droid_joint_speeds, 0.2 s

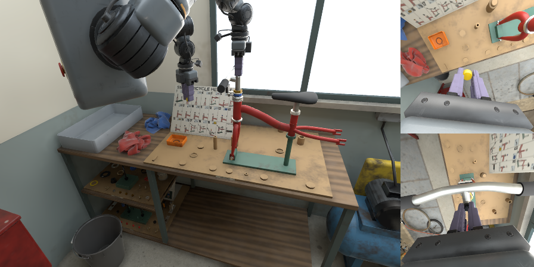R joints 130 -2 -131 88 -48 41 -133, 509 1 457, 0 0 -100, 72 69 0, 11. L joints 110 33 -115 132 -69 4 16, 339 140 347, 0 0 -100, 17 -99 0, 21. Torso joints 522. Base. Camera -79 -694 698, 42 75 -50, 85 -52 -6

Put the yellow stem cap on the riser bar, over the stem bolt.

[-0.22, 0.13, 0.34, -0.09, -0.50, -0.18, 1.66, 1.00, 0.00, 0.00, 0.00, 0.00, 0.00, 0.00, 0.00, 1.00, 0.000, 0.000, 0.000, 0.00]
